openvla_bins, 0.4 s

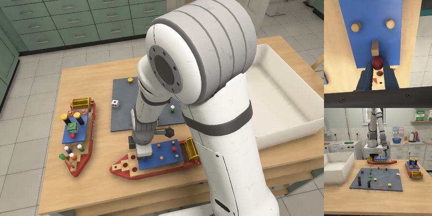R -77 171 749, -12 63 77, 20 77 -60, 18. Base. Camera 796, -5 -61 -79

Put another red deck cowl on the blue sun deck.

128 131 132 128 128 128 0 128 128 128
